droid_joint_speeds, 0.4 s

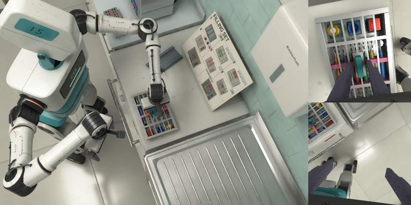R joints 133 47 -99 105 -56 104 -120, 377 -213 345, 0 0 -100, 0 -100 0, 128. L joints 85 23 -92 87 86 -86 16, 486 82 59, -1 0 -100, -76 -65 1, 35. Torso joints 397. Base. Camera 632 -430 1576, -10 34 -93, 93 36 3

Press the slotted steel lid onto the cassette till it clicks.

[0.00, 0.00, 0.00, 0.00, 0.00, 0.00, 0.00, 0.00, 0.24, -0.01, 0.20, 0.05, 0.21, -0.30, 0.05, 0.73, 0.000, 0.000, 0.000, 0.000]
